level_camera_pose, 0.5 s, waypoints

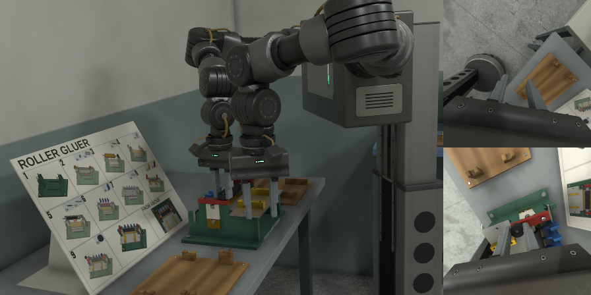R -22 395 1259, 0 100 1, -86 -1 51, 25. L 55 340 952, 0 100 0, -100 0 -5, 38. Base. Camera 527, -1 21 98, 100 7 0
R494599565500600501414499551025 L514585488500600500400500495038 B500500500

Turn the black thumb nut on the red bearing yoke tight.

R495599565500600501504499600015
